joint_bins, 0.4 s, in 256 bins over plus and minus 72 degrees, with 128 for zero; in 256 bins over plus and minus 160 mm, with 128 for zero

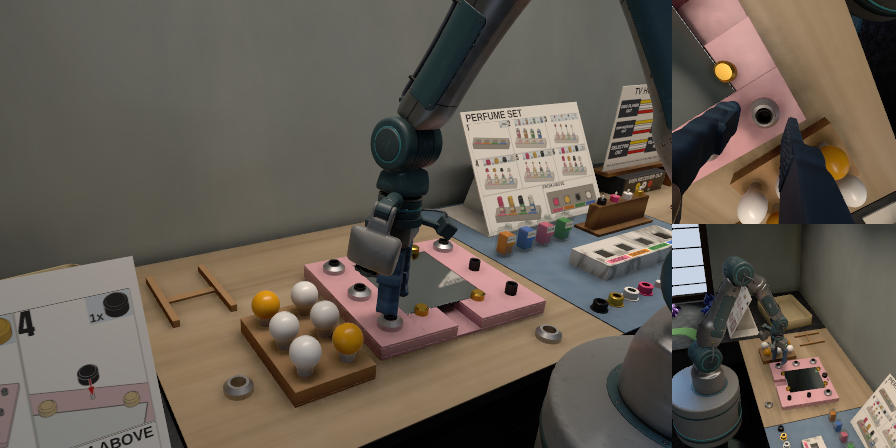R joints -24 23 129 10 30 -30, 383 184 79, -7 7 -100, -71 70 10, 48. Torso joints 114. Base. Camera -227 569 514, 83 -40 -39, -42 -91 4

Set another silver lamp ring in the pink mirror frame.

114 126 120 126 136 135 163 128 128 128 128
